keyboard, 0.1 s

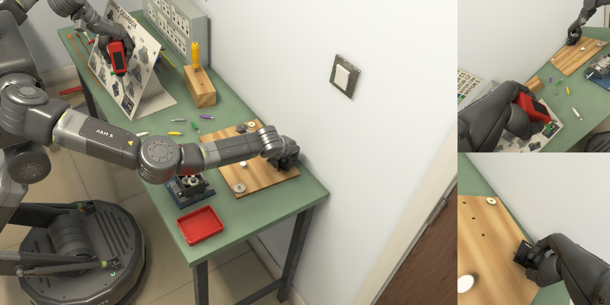R 184 956 878, 4 100 5, 61 -6 79, 18, tips 15 30 124, 23 63 125, 6 63 125, -10 40 64, -22 40 58. L -320 708 1069, 0 100 0, -93 0 -36, 36, tips 15 -20 124, 21 -70 125, 4 -71 125, -13 -68 121, -27 -67 109. Base. Camera 992, 2 72 69, 100 -3 0

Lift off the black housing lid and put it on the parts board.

R> a1 r6 L> x15
